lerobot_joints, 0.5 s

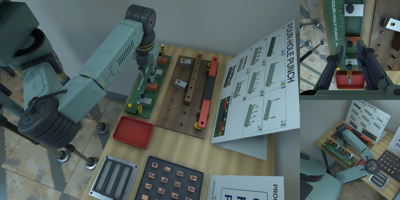R joints 53 107 -74 123 -67 93 -10, 597 81 116, 1 0 -100, 99 -14 1, 30. Torso joints 593. Base. Camera 729 -376 687, -15 50 -85, 98 18 -7
{"j1.pos": 53.2, "j2.pos": 107.3, "j3.pos": -74.4, "j4.pos": 122.8, "j5.pos": -67.4, "j6.pos": 92.9, "j7.pos": -9.6, "grip.pos": 25, "t1.pos": 593.3, "forward.pos": 0.0, "left.pos": 0.0, "turn_left.pos": 0.0}

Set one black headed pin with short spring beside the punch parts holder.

{"j1.pos": 53.0, "j2.pos": 106.2, "j3.pos": -76.4, "j4.pos": 123.7, "j5.pos": -69.0, "j6.pos": 91.7, "j7.pos": -9.2, "grip.pos": 25, "t1.pos": 593.3, "forward.pos": 0.0, "left.pos": -0.2, "turn_left.pos": 0.0}
